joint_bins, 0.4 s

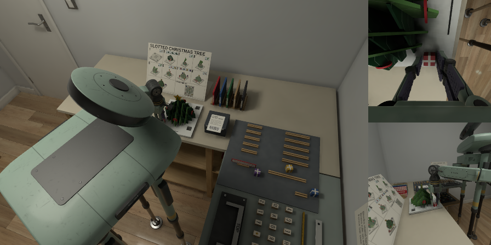R joints -112 94 79 135 79 95 47, 466 235 47, 0 0 -100, -94 -34 0, 33. Torso joints 606. Base. Camera -85 -498 1097, 45 45 -77, 63 -77 -9

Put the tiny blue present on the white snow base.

138 145 97 128 94 137 108 82 128 128 128 128
